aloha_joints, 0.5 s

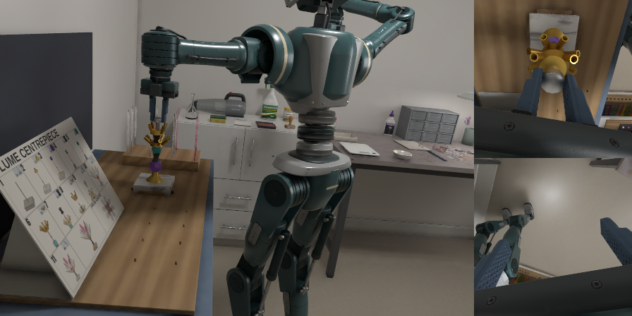R joints 17 124 -4 99 125 -99 6, 313 -475 502, 0 0 -100, 0 -100 0, 110. L joints -8 91 3 126 -93 86 166, 323 376 255, 0 0 -100, -78 -63 0, 26. Torso joints 489. Base. Camera -784 1070 548, 69 -66 -30, -66 -74 11
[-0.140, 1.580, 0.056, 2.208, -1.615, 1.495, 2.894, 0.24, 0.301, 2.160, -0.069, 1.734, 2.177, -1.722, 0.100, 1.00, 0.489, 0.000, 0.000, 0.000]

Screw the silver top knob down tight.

[-0.159, 1.618, 0.065, 2.210, -1.589, 1.466, 1.908, 0.00, 0.296, 2.164, -0.062, 1.725, 2.181, -1.727, 0.096, 1.00, 0.486, 0.000, 0.000, 0.000]
